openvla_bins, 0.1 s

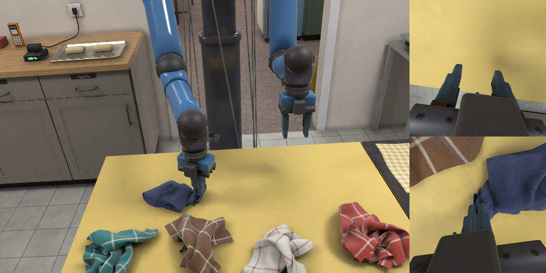R -16 153 1067, 8 84 54, -89 -18 41, 3. L 268 -12 1088, 7 88 47, -100 5 5, 50. Base. Camera 1547, -7 -84 -54

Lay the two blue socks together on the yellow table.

128 128 128 128 128 128 0 128 128 128 128 128 128 135 128 128 128
